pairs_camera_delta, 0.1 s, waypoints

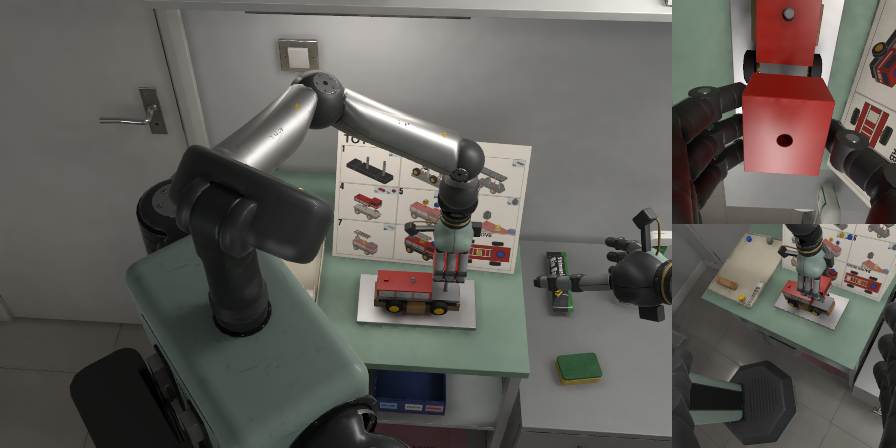R 366 67 1142, -49 -6 87, 86 -23 47, 126, tips 0 -75 145, 23 74 147, 0 74 147, -23 74 147. L 234 82 1603, 3 63 77, 9 -77 63, 47, tips 0 33 145, 23 -31 147, 0 -31 146, -23 -31 147. Base. Camera 1443, -3 -64 -77

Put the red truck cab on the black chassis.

R: position x=+0 y=+0 z=+0 rotation rx=+0.0 ry=+0.1 rz=+0.0 | L: position x=+2 y=+4 z=+3 grip=-14 thumb thumb_x=+0 thumb_y=-19 thumb_z=-5 index index_x=+0 index_y=+9 index_z=-2 middle middle_x=+0 middle_y=+11 middle_z=-2 ring ring_x=+0 ring_y=+12 ring_z=-2 | base forward=+0 left=+0 turn_left=+0.0
